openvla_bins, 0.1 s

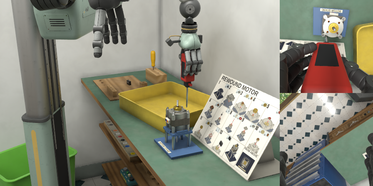R -79 -120 910, 3 94 33, 20 -33 92, 126, tips 0 -75 145, 23 74 147, 0 74 147, -23 74 147. L 185 -90 1447, 1 94 33, -34 -31 89, 35, tips 0 27 145, 23 -24 146, 0 -26 146, -23 -23 146. Base. Camera 1528, -3 -95 -32

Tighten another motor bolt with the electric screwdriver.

128 128 128 128 128 128 255 128 128 128 128 128 128 128 128 128 128 128 128 128 129 128 128 128 128 42 128 128 128 128 128 128 128 128 128 128 128 128 128 128 128
